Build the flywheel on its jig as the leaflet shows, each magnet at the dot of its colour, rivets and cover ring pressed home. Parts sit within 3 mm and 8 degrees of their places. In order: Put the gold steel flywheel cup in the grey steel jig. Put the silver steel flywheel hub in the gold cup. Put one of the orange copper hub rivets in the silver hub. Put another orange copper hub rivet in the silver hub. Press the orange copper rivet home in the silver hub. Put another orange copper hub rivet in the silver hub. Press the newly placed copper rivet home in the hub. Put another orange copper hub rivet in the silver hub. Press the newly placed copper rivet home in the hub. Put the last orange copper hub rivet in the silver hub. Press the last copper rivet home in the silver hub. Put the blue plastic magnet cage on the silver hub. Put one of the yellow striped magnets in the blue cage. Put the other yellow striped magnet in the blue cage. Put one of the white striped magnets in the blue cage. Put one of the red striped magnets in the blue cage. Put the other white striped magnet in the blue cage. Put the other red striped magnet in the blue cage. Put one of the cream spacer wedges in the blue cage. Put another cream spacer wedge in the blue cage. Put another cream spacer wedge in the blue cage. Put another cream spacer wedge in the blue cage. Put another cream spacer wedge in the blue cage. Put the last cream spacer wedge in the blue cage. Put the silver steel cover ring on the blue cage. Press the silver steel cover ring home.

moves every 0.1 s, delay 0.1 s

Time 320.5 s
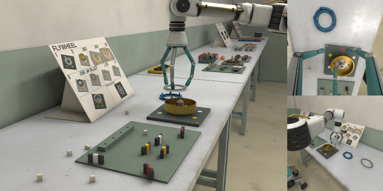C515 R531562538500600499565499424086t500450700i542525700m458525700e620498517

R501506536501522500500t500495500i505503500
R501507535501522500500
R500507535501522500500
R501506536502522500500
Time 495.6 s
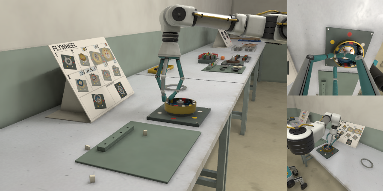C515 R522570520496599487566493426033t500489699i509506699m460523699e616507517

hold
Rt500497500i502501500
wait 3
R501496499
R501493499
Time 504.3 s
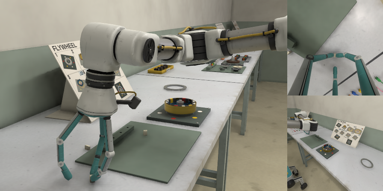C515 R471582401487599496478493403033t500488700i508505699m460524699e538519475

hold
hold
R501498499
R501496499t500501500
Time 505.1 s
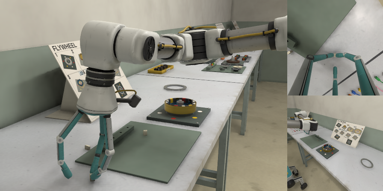C515 R471581401487599496478493403033t500488700i508504700m460524699e538518475

R501485499
R501485499
R501485499
R501486499
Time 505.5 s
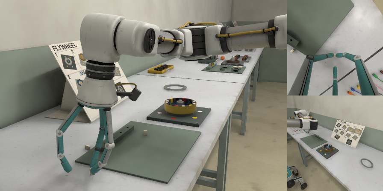C515 R471576401487599496478493403033t500488700i508504700m460524699e537515475

R501489499
hold
hold
hold
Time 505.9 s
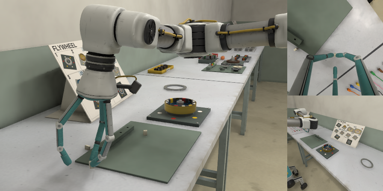C515 R471573401487599496478493403033t500488700i508504700m460524699e537514475

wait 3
R505482508
R510468518
R514467528500501500500
R517481532
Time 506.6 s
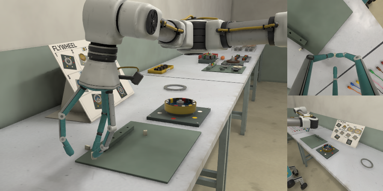C515 R472567405487599496478493403033t500488700i508504700m460524699e538512477

R518494535
R519498537500501500500
R520499540
R521499541
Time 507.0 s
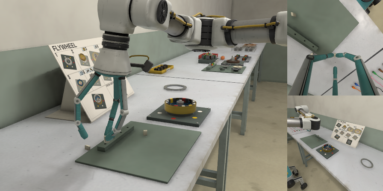C515 R478564417487599496477493403033t500488700i508504700m460524699e546510487

R522499543500501499500e535499531
R522498544
R523498546501502499500
R524499547
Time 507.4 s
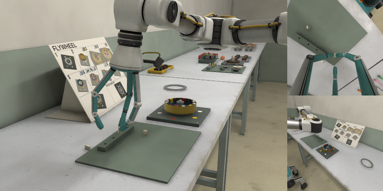C515 R485564430487599496476493403033t500488700i508504700m460524699e557510497

R525500548
R526500549500501500500
R526499549500501500500
R526499549e550496521
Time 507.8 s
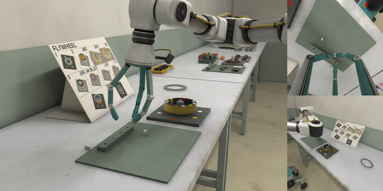C515 R494564449487599496474493404033t500488700i508504700m460524699e572510506

R526499550501501499500
R525499551501502499500
R526500551
R526500551500502500500
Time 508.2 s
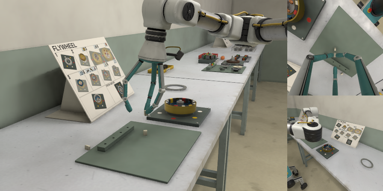C515 R501564465487599497473493404033t500488700i508504700m460524699e588509513

R526499550
R526499550
R525499549501501500500
R525499549
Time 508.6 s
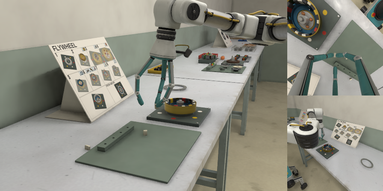C515 R511564484487599497471493404033t500488700i508504700m460524699e604508516

R524499547501502500500
R523499546
R523499544
R523499542500501500500
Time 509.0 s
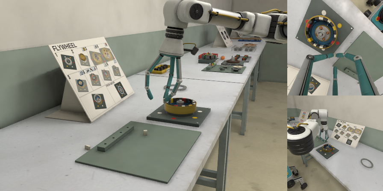C515 R519565501487599497470493405033t500488700i508504700m460524699e617507517

R522499540
R521499539
R519500537501501500500
R517501535
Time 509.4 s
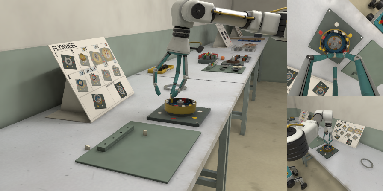C515 R526565515487599497469493405033t500488700i508504700m460524699e626505517

R516503532501501500500
R514504528
R510506518500501500500
R506505509
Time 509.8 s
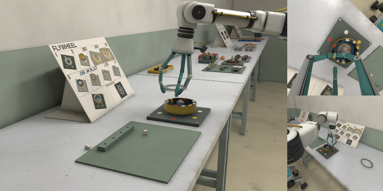C515 R531566526487599498468493406033t500488700i508504700m460523699e631505516

R502504502
hold
hold
hold
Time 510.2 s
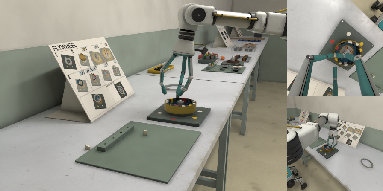C515 R532568528487599497467493406033t500488700i508504700m460524699e633505516

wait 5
R500498498
R500498497
R499499497
R500500497
R500501498
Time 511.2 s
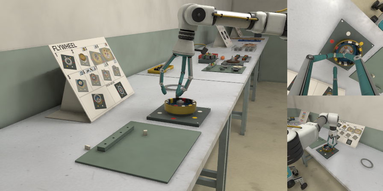C515 R531568527487599498467493406033t500488700i508504700m460524699e632505516

hold
R501501499
R500501499
R500502499
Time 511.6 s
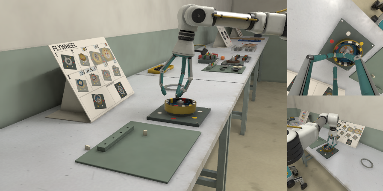C515 R531569527487599498467493406033t500488700i508504700m460524699e632505516

hold
R501501499
R501501498
hold
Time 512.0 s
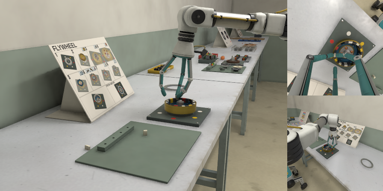C515 R531570528487599497467493406033t500488700i508504700m460524699e632505516

hold
hold
hold
hold
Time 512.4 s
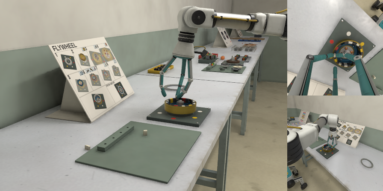C515 R531570527487599498467493406033t500488700i508504700m460524699e632505516

hold
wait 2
R500499500
hold
hold
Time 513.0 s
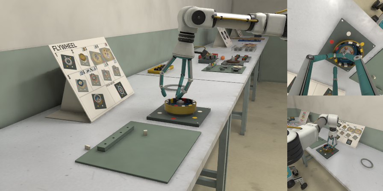C515 R531570527487599498467493406033t500488700i508504700m460524699e632505516

hold
hold
Rt500499499i501501499
hold
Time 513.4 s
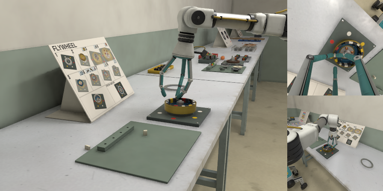C515 R531570528487599498467493406033t500488700i508504700m460524699e632505516

Rt500499499
Rt500497501i503501501
Rt500497501i503502501
hold
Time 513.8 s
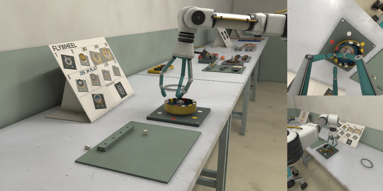C515 R531570528487599498467493406035t500486699i509505699m460524699e632505516

Ri502501500
Ri502501500
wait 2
R501495499
R501493499
R501491499e500495500
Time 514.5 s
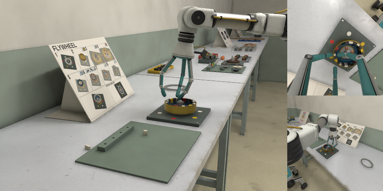C515 R531570528487599497467493406039t500484700i513508700m460524699e632505516

R500492498
R500493498
hold
hold
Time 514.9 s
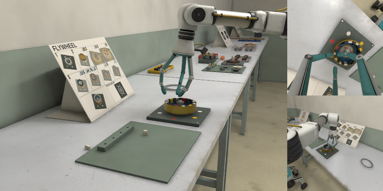C515 R531568528487599498467493406039t500484700i513508700m460524699e632504516

hold
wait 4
R500498497
R496495489
R491492479
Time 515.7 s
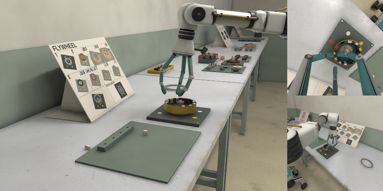C515 R531567528487599498467493406039t500484700i513508700m460524699e632504516

R485492469
R482495463
R480498459500501500500
R480499457
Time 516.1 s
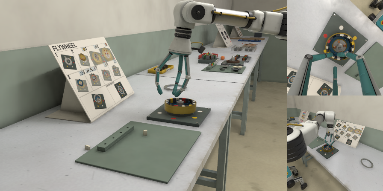C515 R526566518487599498467493406039t500484700i513508700m460524699e629504517

R478498453
R477498451499501500500e473503502
R476498450
R477498450
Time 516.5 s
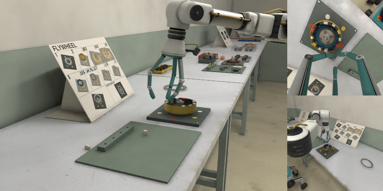C515 R520566504487599498466493406039t500484700i513508700m460524699e620506517

R477498450500501500500
R477498450
R477498452500501501500
R478499453
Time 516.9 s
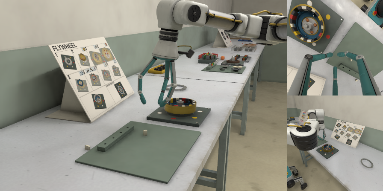C515 R511565486487599498465493407039t500484700i513508700m460524699e608508517

R480502456e468504495
R481507459500501500500
R482519464
R484529468
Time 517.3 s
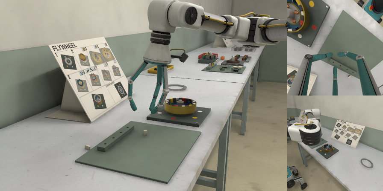C515 R504567472486599498464493407039t500484700i513508700m460524699e596509515

R490530478
R495521488
hold
R501503499
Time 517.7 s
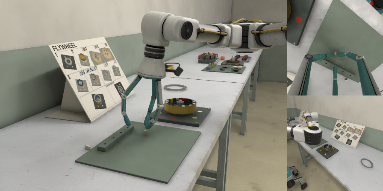C515 R500576465487599498464493407039t500484700i513508700m460524699e589514513

hold
hold
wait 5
R500502497500502500500
R500504496
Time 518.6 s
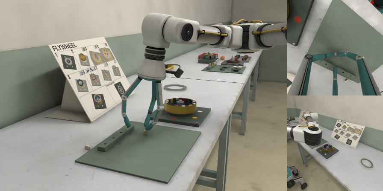C515 R500577465486599498464493407039t500484700i513508700m460524699e589515513

R500506496500502500500
R500506497
R500506499
R500505499
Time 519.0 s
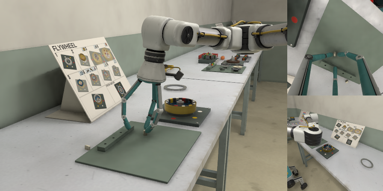C515 R500578464486599498462493408039t500484700i513508700m460524699e589516512

R500503499
hold
hold
hold
